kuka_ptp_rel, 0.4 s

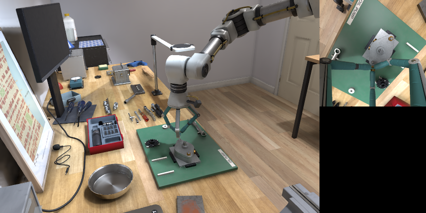R joints 55 62 -78 101 70 -75 38, 524 -389 69, 0 0 -100, 100 4 0, 9, tips 0 -11 166, 10 5 167, -10 5 167. Torso joints 489. Base. Camera 834 381 605, -26 -86 -43, -95 32 -5

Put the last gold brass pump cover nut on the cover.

PTP_REL {A1 -0.12, A2 -0.06, A3 -0.09, A4 0.01, A5 -0.18, A6 0.20, A7 0.34}
GRIP(0.0)
